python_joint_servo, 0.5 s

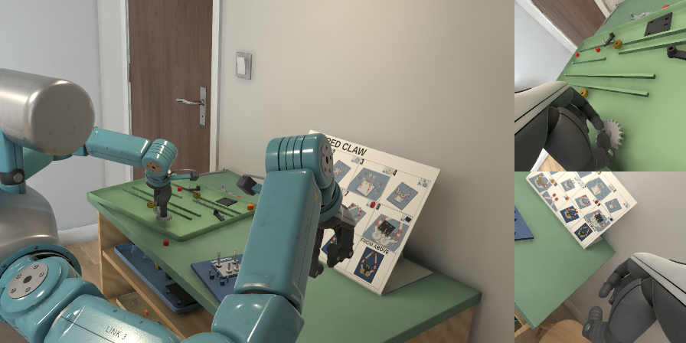R joints 140 83 -81 113 95 -90 23, 490 -392 208, 0 0 -100, 99 15 0, 8, tips 18 30 107, 18 63 108, 6 43 74. L joints 122 44 -102 102 67 -105 121, 603 302 33, 0 0 -100, -39 -92 0, 1, tips 17 -34 107, 18 -56 108, 7 -44 65. Torso joints 108. Base. Camera -32 -844 574, 61 73 -30, 77 -63 5
right.servo_j([2.437, 1.453, -1.408, 1.979, 1.652, -1.572, 0.408])
right.gripper.move(0.008)
right.move_thumb(0.018, 0.030, 0.107)
right.move_index(0.018, 0.063, 0.108)
right.move_middle(0.006, 0.043, 0.074)
left.servo_j([2.130, 0.766, -1.779, 1.784, 1.166, -1.839, 2.115])
left.gripper.move(0.001)
left.move_thumb(0.017, -0.034, 0.107)
left.move_index(0.018, -0.056, 0.108)
left.move_middle(0.007, -0.044, 0.065)
torso.move(0.108)
base.move(0.000, 0.000, 0.000)

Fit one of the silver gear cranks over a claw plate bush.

right.servo_j([2.433, 1.454, -1.411, 1.980, 1.650, -1.567, 0.408])
left.servo_j([2.282, 0.744, -1.866, 1.759, 1.274, -1.825, 2.085])
left.gripper.move(0.000)
left.move_thumb(0.018, -0.042, 0.103)
left.move_index(0.020, -0.049, 0.104)
left.move_middle(0.007, -0.045, 0.062)
torso.move(0.110)
